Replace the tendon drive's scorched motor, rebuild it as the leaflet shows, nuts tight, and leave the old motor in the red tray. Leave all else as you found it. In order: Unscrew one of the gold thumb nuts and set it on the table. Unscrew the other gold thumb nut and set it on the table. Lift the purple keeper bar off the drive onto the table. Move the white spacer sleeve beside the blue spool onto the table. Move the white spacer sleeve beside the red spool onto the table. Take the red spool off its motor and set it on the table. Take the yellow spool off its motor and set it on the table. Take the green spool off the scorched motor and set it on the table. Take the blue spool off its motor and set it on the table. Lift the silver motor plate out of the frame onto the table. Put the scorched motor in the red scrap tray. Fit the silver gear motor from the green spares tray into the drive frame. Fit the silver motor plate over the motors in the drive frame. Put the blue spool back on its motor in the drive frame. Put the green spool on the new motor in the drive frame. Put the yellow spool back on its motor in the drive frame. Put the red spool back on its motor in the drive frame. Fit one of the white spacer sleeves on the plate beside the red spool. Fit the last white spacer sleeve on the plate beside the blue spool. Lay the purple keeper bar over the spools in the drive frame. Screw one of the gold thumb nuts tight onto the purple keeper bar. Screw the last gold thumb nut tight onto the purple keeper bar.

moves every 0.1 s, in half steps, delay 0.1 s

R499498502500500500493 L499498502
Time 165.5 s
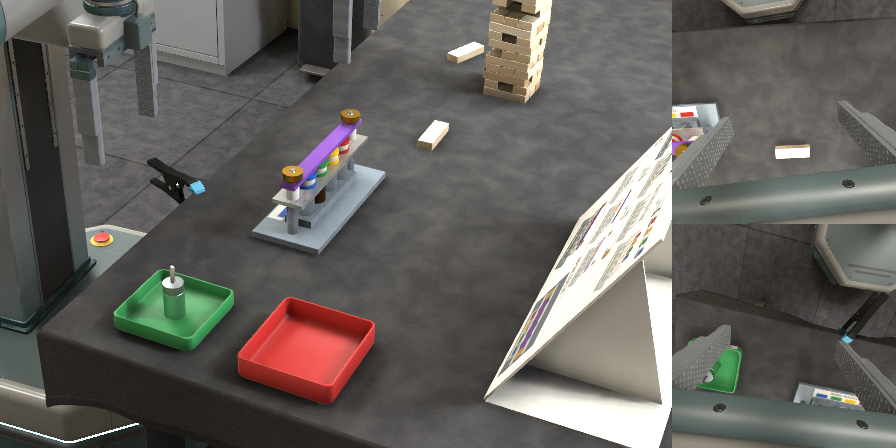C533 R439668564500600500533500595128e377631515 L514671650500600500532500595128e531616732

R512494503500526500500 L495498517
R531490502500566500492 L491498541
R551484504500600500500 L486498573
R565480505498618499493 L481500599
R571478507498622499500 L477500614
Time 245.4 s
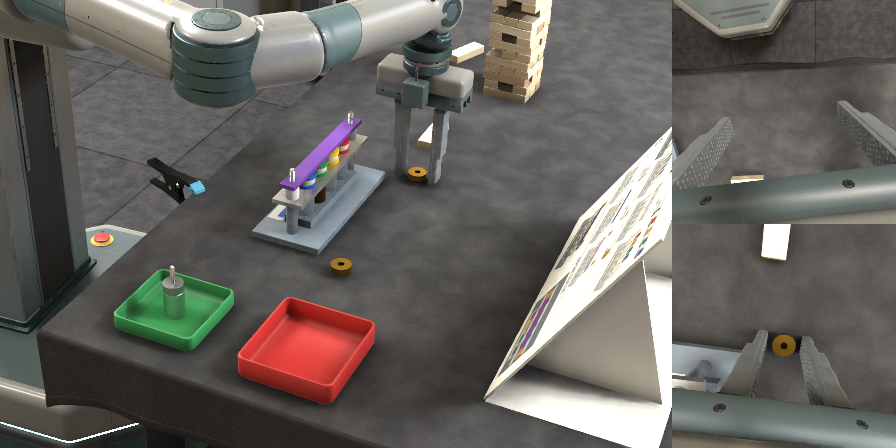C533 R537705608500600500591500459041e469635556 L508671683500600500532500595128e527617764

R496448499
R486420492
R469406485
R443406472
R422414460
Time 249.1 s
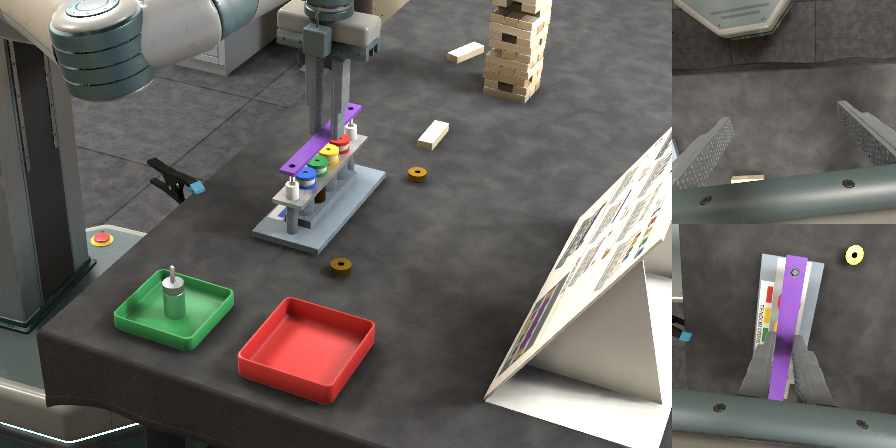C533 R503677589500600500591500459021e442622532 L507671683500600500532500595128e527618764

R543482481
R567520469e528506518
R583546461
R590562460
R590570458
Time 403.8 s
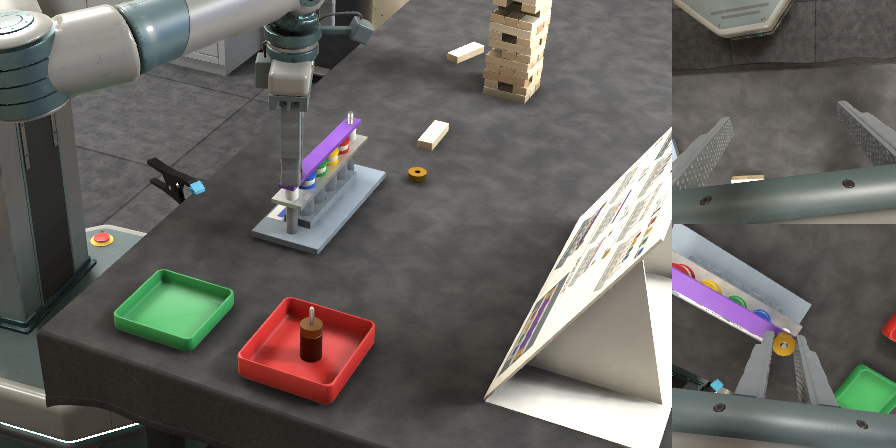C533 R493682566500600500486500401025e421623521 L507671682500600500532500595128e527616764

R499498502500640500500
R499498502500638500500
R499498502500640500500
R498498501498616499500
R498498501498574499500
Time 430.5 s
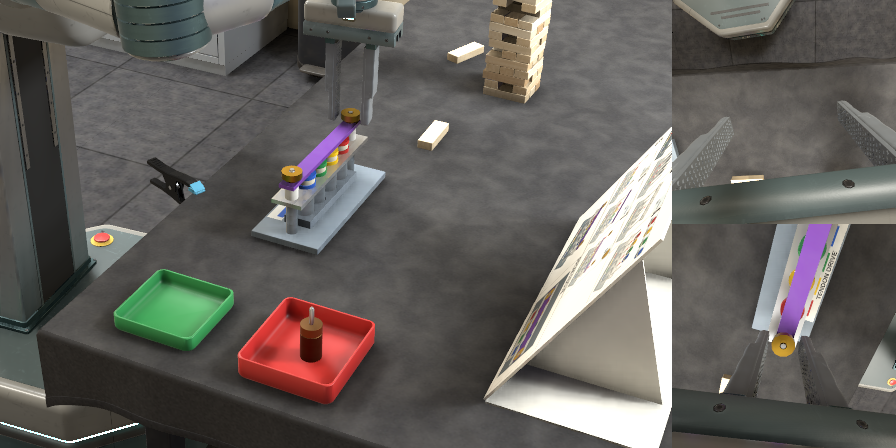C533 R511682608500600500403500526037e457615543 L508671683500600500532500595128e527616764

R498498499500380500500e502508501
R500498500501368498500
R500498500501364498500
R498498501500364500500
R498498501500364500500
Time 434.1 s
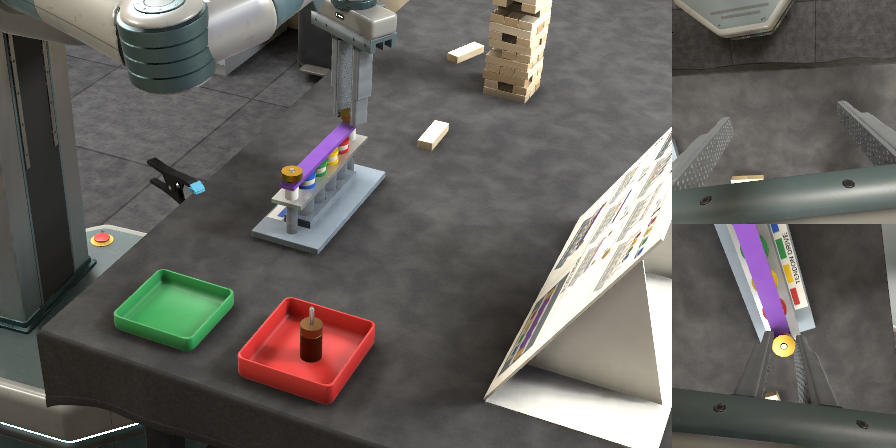C533 R512682608500600500436500577026e457624543 L508671683500600500532500595128e527616764

R498498501500546500500e500494500
R498498501500588500500
R498500501500620500500
R498500501500632500500
R498500499500636500500
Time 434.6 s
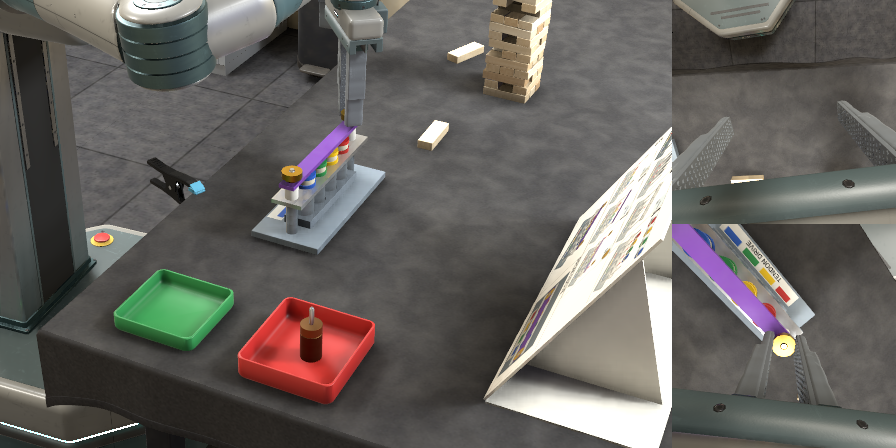C533 R511682608500600500482500598025e457623543 L508671683500600500532500595128e527616764

R498500499500636500500e501492502
R498500499500638500500
R498500499500638500500
R498500499500636500500
R498500499500636500500
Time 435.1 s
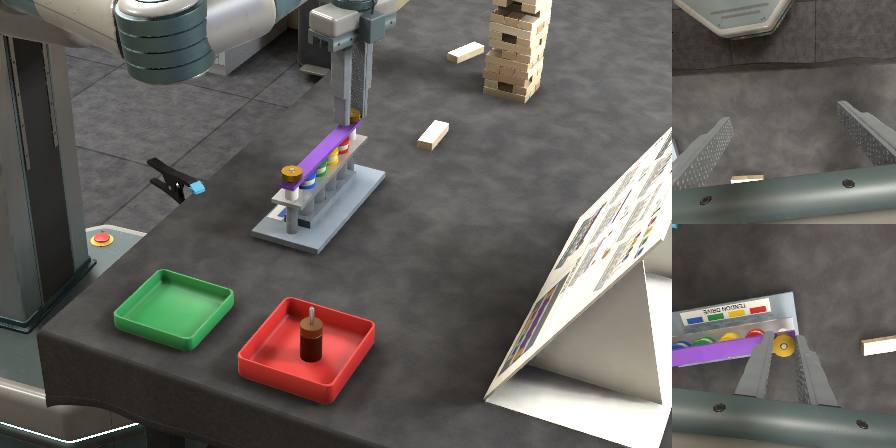C533 R512682608500600500574500567025e457622543 L508671683500600500532500595128e527617764

R498500499500636500500
R498500499500636500500
R498500499500636500500e500492500
R496500499500636500500
R496500499500638500500
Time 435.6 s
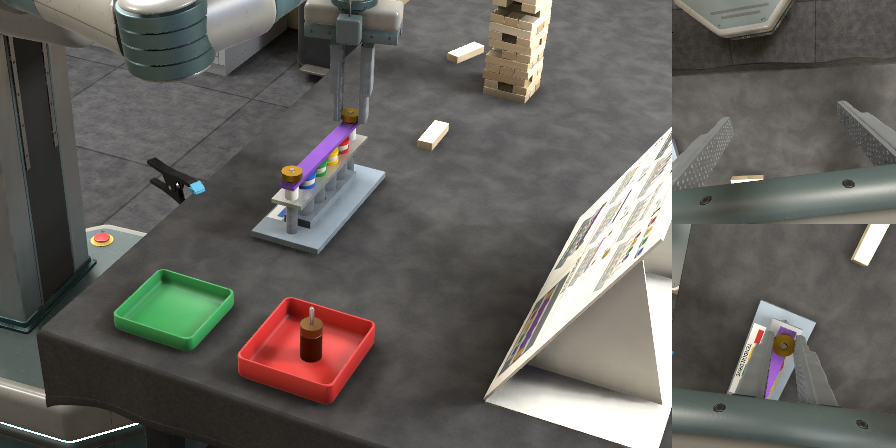C533 R512682608500600500596500472025e457621543 L508671683500600500532500595128e527617764

R496500499500638500500
R496500499500636500500
R496500499500636500500
R496500499500636500500e501492502
R496500499500636500500
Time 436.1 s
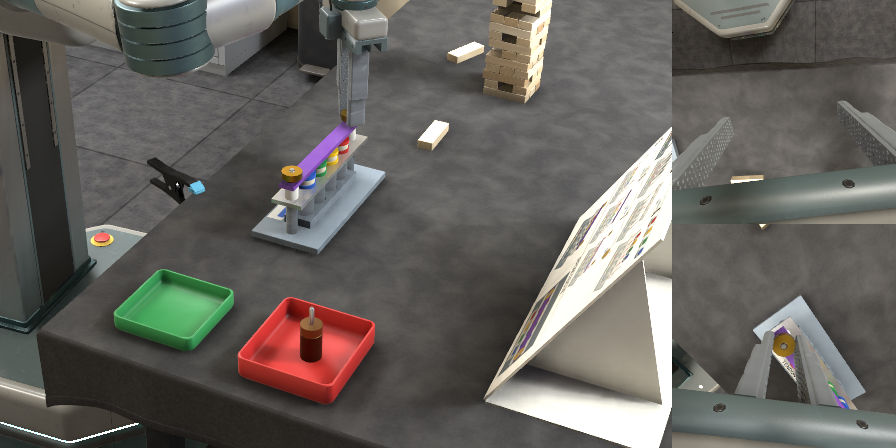C533 R512682608500600500527500404025e457620543 L508671683500600500532500595128e527616764

R496500501500636500500
R496500501500636500500
R496500501500638500500
R496500501500638500500e501490502
R496500501500636500500
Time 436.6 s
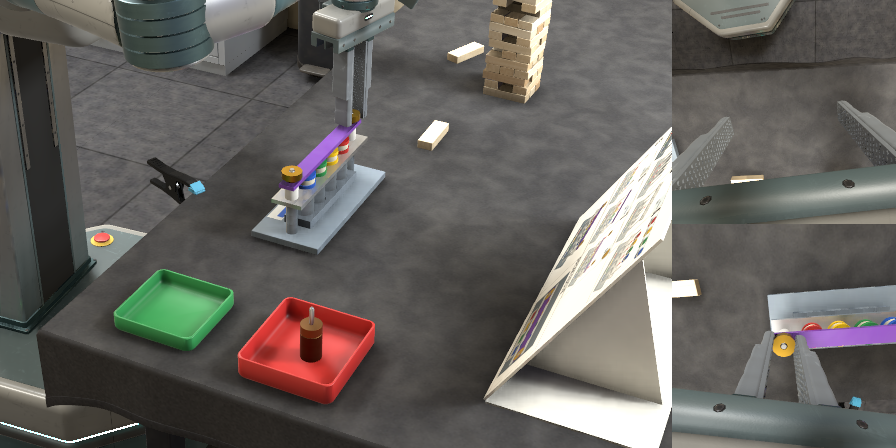C533 R512682608500600500432500427025e457618543 L508671683500600500532500595128e527616764

R496500501500636500500
R496500501500636500500
R496500501500630500500
R498500501500592500500
R498500501500548500512
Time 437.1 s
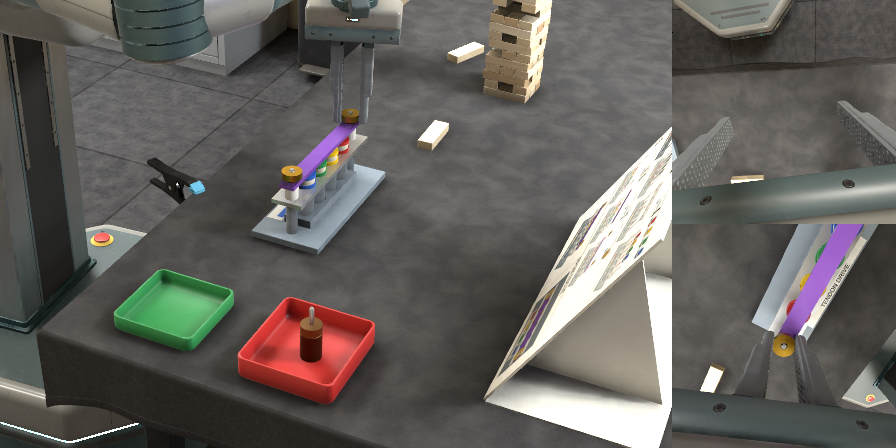C533 R512682608500600500401500517025e457616543 L508671683500600500532500595128e527616764

hold
hold
hold
R498498501500492500500
R498498501500454500500
R498498499500412500500e503502503
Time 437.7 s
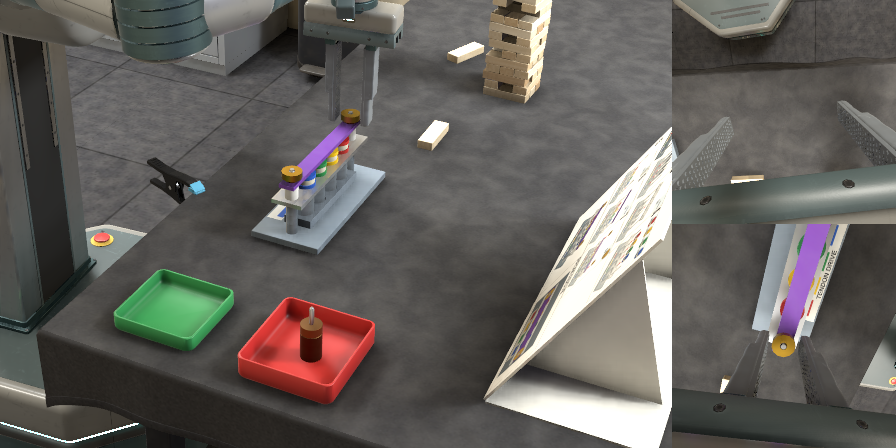C533 R512682608500600500404500528037e457616543 L508671683500600500532500595128e527616764

R498498499501380498500
R498496499501368498500
R498498501500364500500
R498498501500364500500
R498500501500364500500
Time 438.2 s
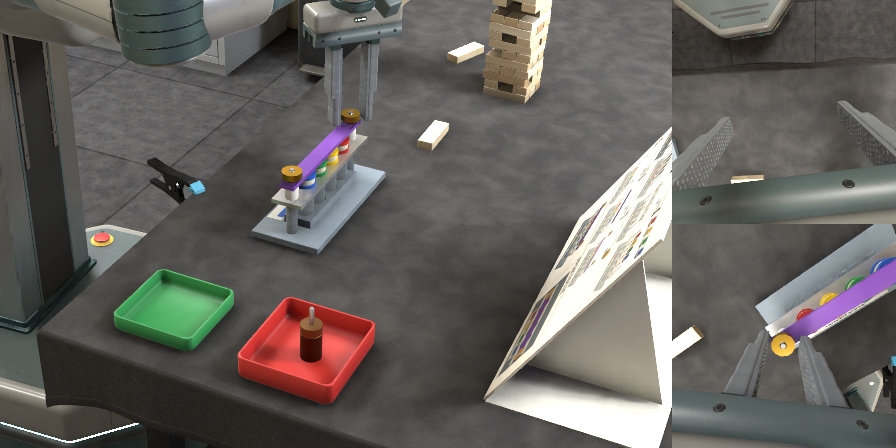C533 R511682608500600500413500451037e456617543 L507671683500600500532500595128e527616764

R498498499500364500500e502510501
R498498499500364500500
R500498500500364500500
R499498502500364500500
R500498500500364500500e502508501
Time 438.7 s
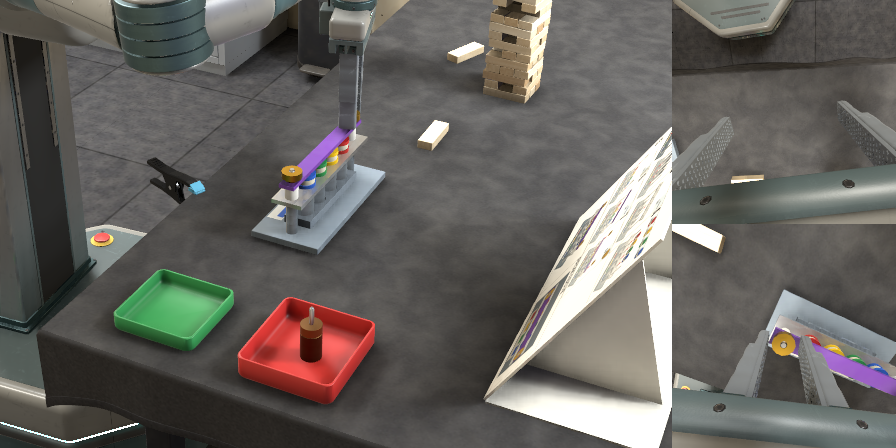C533 R511682608500600500496500400037e457619543 L507671683500600500532500595128e527616764

R498498499500364500500
R498498499500366500500
R498500501500366500500
R498498501500364500500
R498498501500364500500e500502500
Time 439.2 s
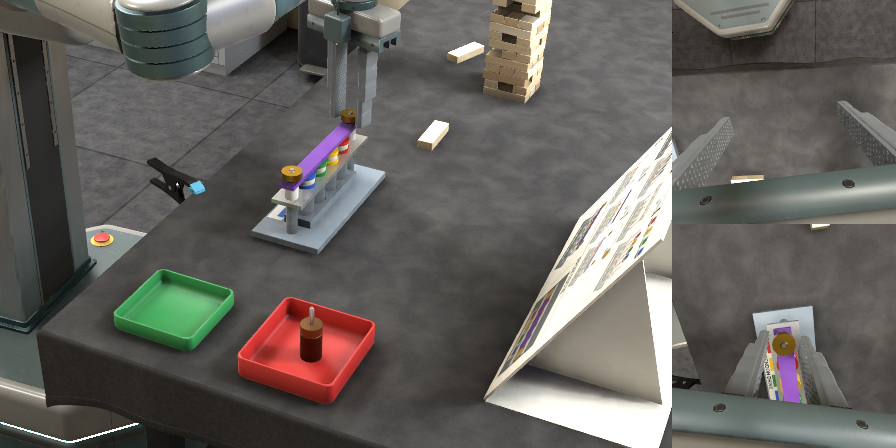C533 R512682608500600500582500443037e457621543 L508671683500600500532500595128e527616764

R498498501500364500500
R498498499500364500500
R498498499500364500500
R498498499500364500500
R498498499500364500500
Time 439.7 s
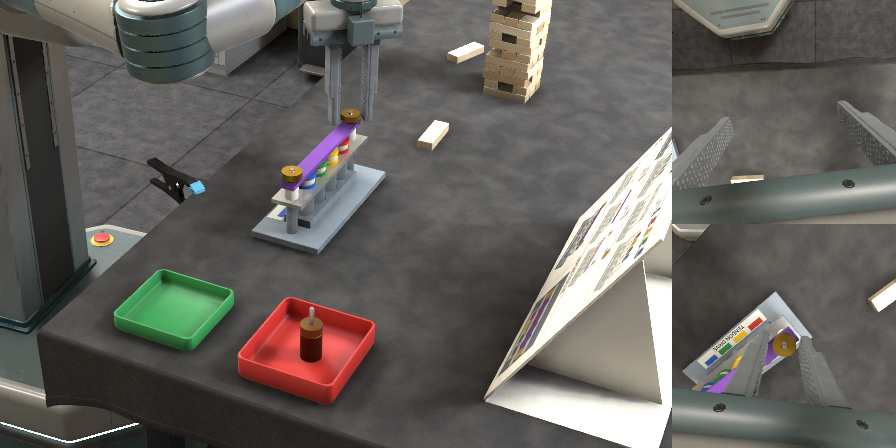C533 R512682608500600500592500540037e457622543 L508671683500600500532500595128e527616764

R498498501500364500500
R498500501500366500500e503504503
R498498501500366500500
R498498499500364500500
R498498499498364499500
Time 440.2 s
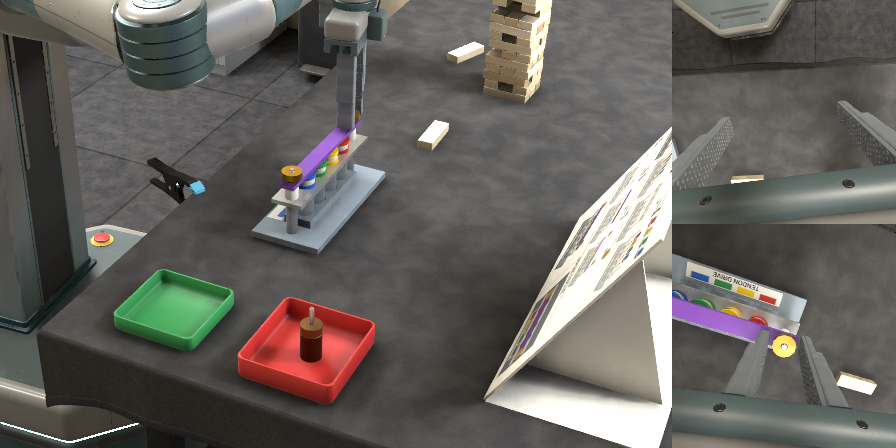C533 R511682608500600500515500599037e457623543 L508671683500600500532500595128e527616764

R500498500498372499500
R499498502500410500500
R498498501500452500500
hold
hold
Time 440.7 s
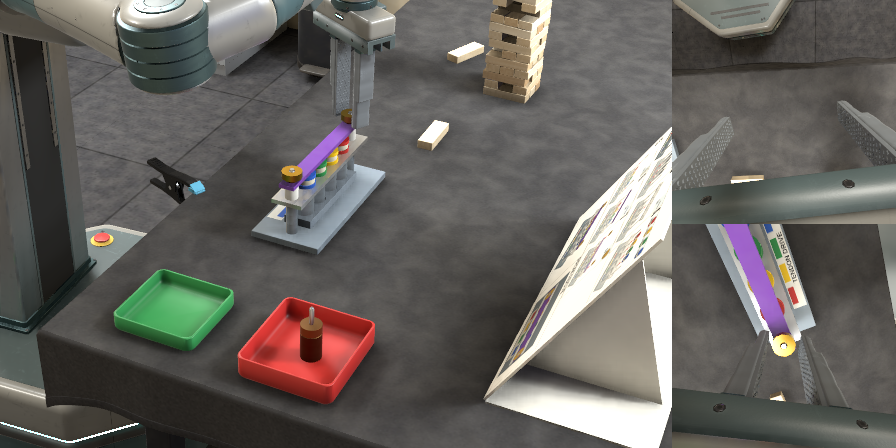C533 R512682608500600500440500580037e457624543 L508671683500600500532500595128e527616764

hold
R500498500500500500463
hold
hold
hold
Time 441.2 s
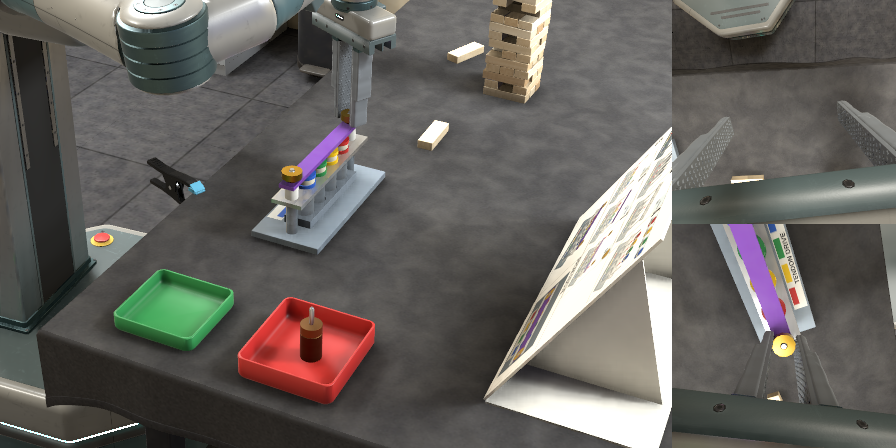C533 R512682608500600500438500579025e457624543 L508671683500600500532500595128e527616764

R498498499500508500500
R498498499500544500500
R498498499500584500500e500494500
R498498499500614500500
R498498499500624500500
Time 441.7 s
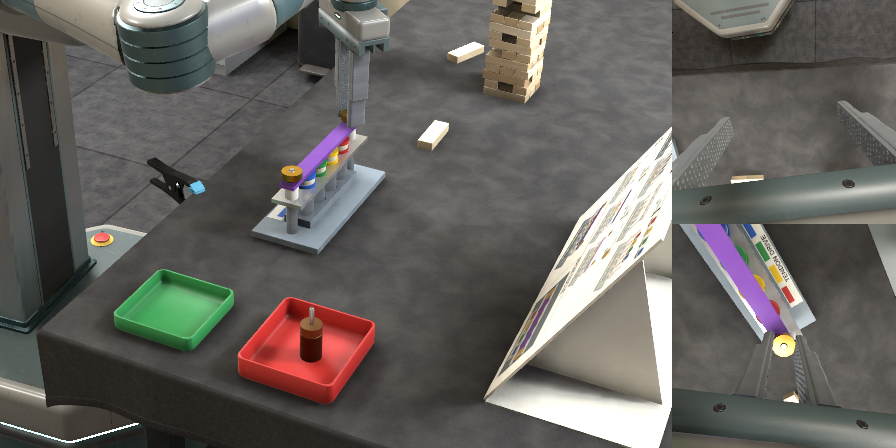C533 R512682608500600500464500593025e457624543 L508671683500600500532500595128e527616764

R498498499500628500500
R498498499500628500500
R498500499500628500500e501490502
R498500499500628500500
R498500499500628500500
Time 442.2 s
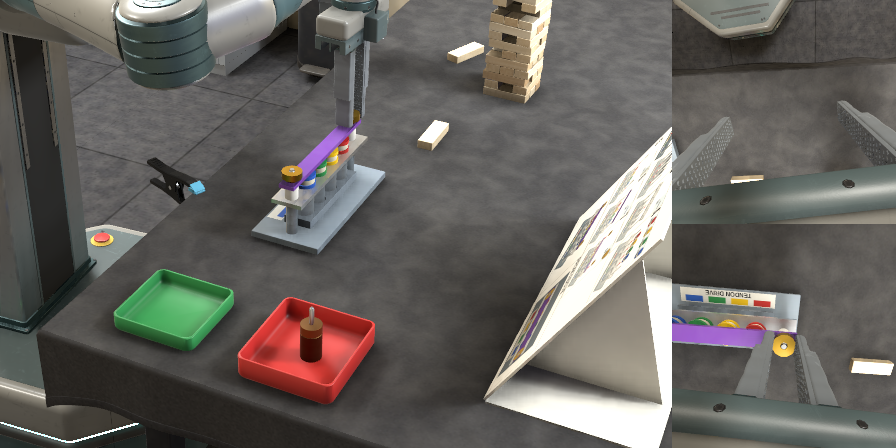C533 R512682608500600500555500584025e457623543 L507671683500600500532500595128e527616764

R498500499500628500500
R498500499500628500500
R498500499500628500500
R498500499500628500500
R498500499500628500500
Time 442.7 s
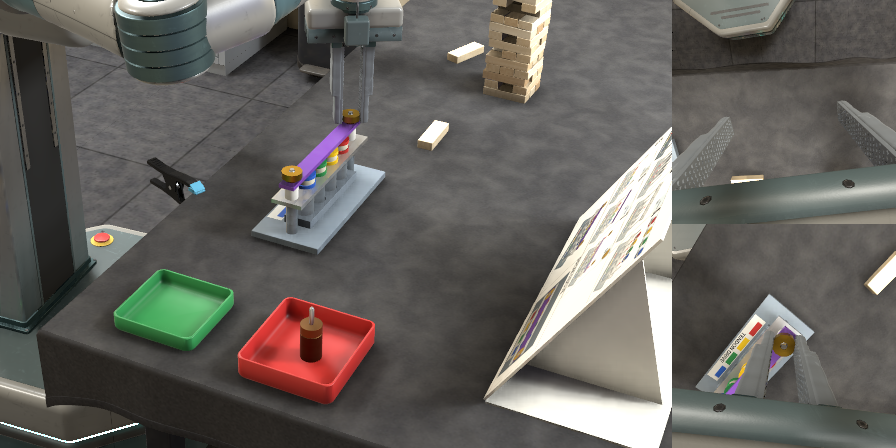C533 R512682608500600500600500504025e457622543 L508671683500600500532500595128e527616764

R496500499500628500500e500494500
R496500499500628500500
R496500499500628500500
R496500499500628500500
R496500499500628500500e501492502
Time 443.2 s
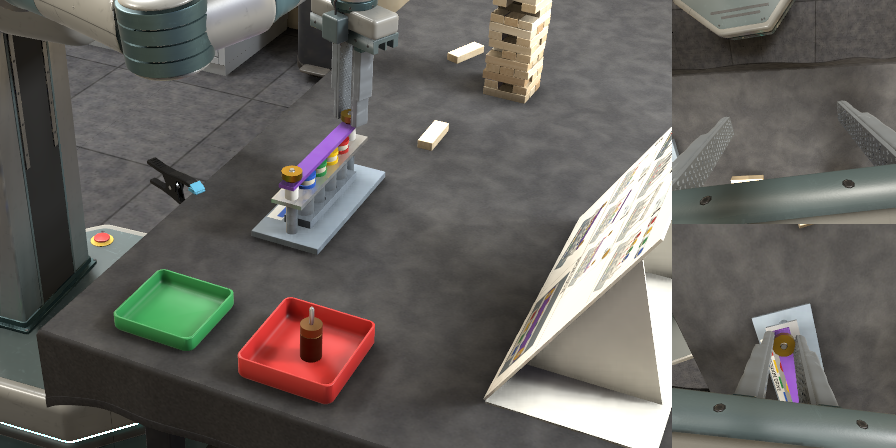C533 R512682608500600500561500421025e457620543 L508671683500600500532500595128e527616764

R496500499500628500500
R496500499500628500500
R496500499500630500500
R496500499500630500500
R496500499500630500500
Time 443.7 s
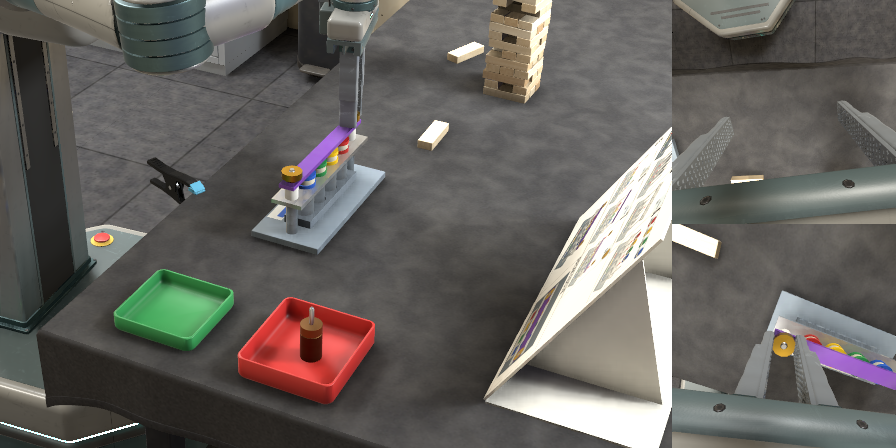C533 R512682608500600500471500404025e457619543 L508671683500600500532500595128e527616764

R498500499500632500500e501490502
R498500499500626500500
R498500499500590500500
R496498499500548500500
hold
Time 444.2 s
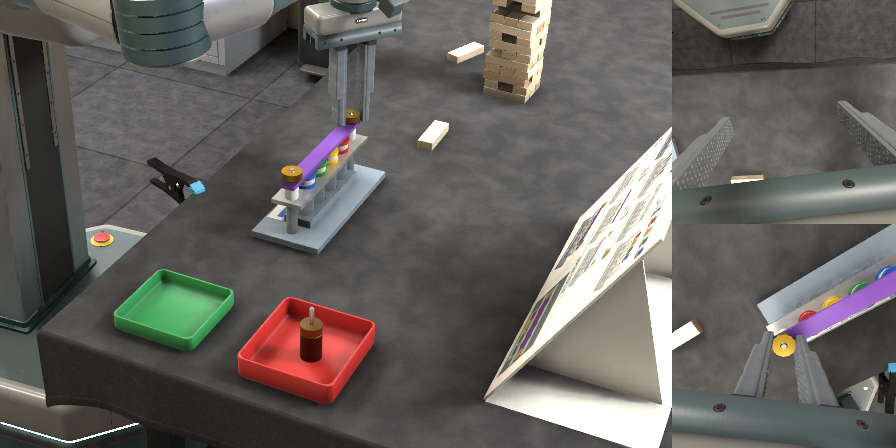C533 R512682608500600500410501457025e456617543 L508671683500600500532500595128e527616764

hold
hold
R498498499500522500500
R498498499500540500500
R498498499499538502500
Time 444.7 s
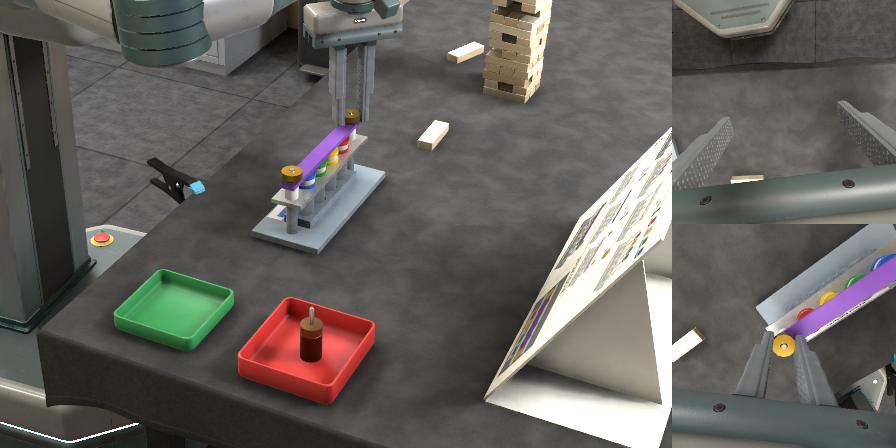C533 R512682608500600500406501465025e456617543 L508671683500600500532500595128e527616764

hold
hold
R498498501500506500500
hold
hold
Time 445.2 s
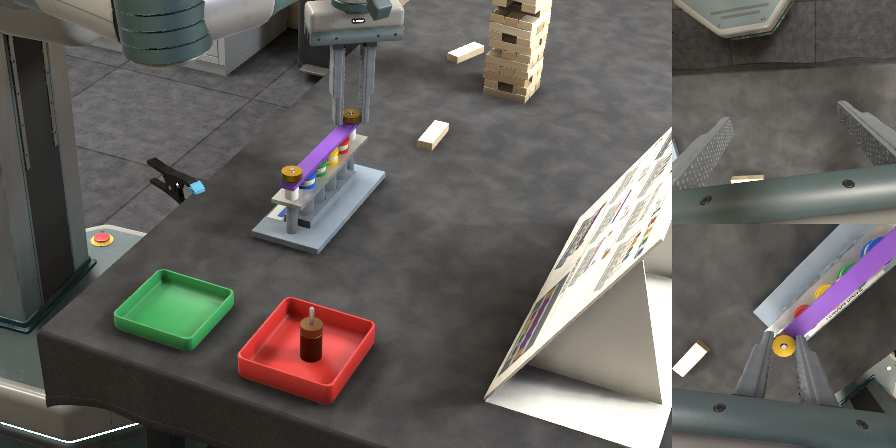C533 R512682608500600500403500477026e457617543 L508671683500600500532500595128e527616764

R498498499500504500515
hold
hold
hold
R498494501
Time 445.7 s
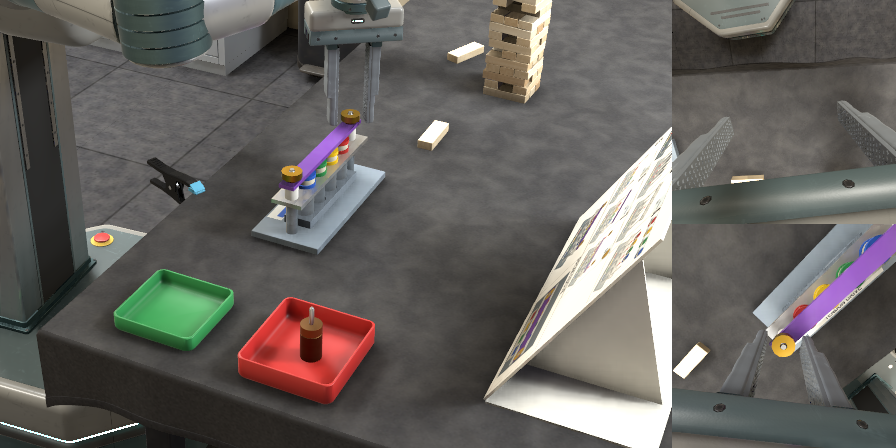C533 R512682608500600500402500479041e457617543 L507671683500600500532500595128e527616764

R498474501
R498448501500500500504
R493426504
R480418511500500500512
R455422527
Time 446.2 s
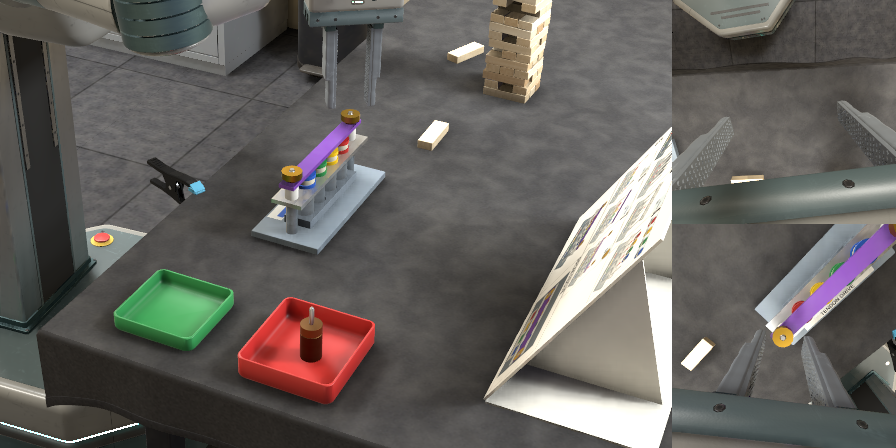C533 R511674608500600500402500479053e456613543 L508671683500600500532500595128e527616764

R428432544500500500509
R406440557e492452506
R400448562500500500508
R410458554
R430468543
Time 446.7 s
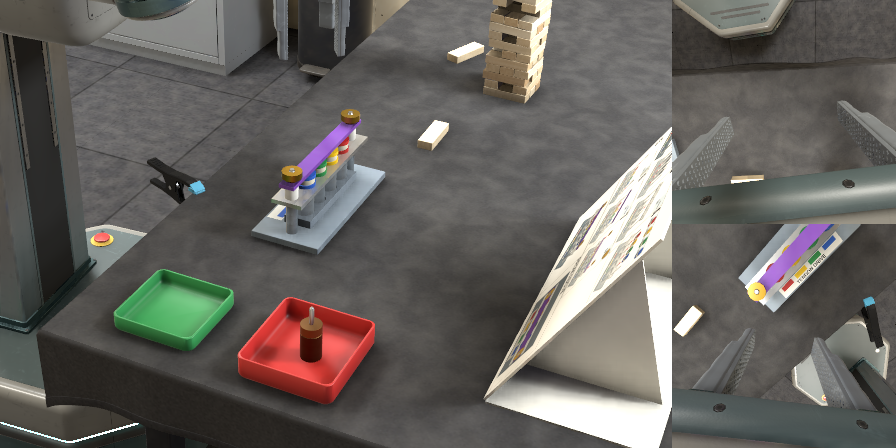C533 R495660618501600500402501479070e454603544 L507671683500600500532500595128e527616764

R458480526
hold
hold
hold
hold
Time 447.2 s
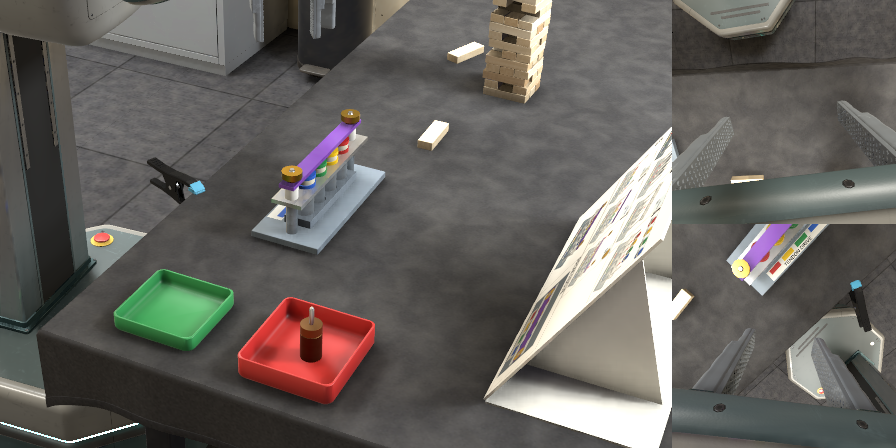C533 R488657622500600500402500479070e454599545 L508671683500600500532500595128e527616764

hold
hold
hold
hold
hold
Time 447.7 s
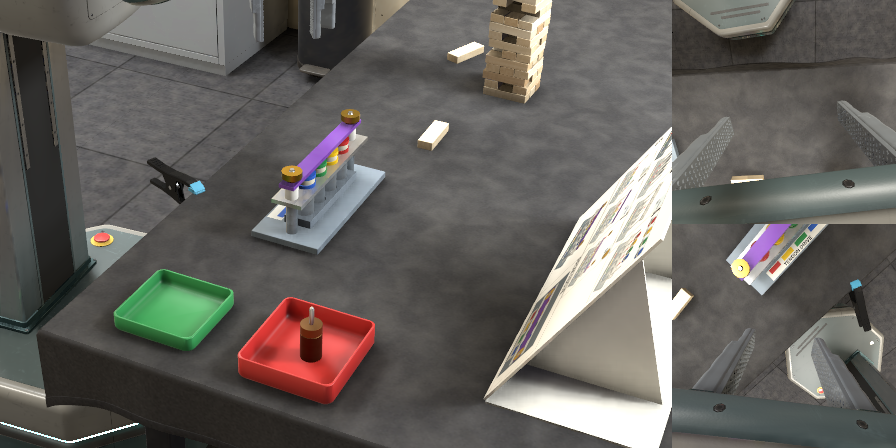C533 R488657622500600500402500479070e454599545 L508671683500600500532500595128e527616764

hold
hold
hold
hold
hold
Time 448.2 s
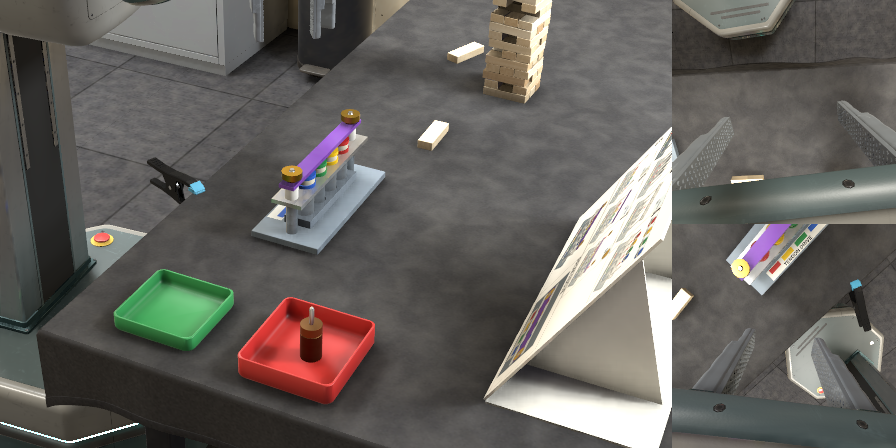C533 R488657622500600500402500479070e454599545 L508671683500600500532500595128e527616764

done
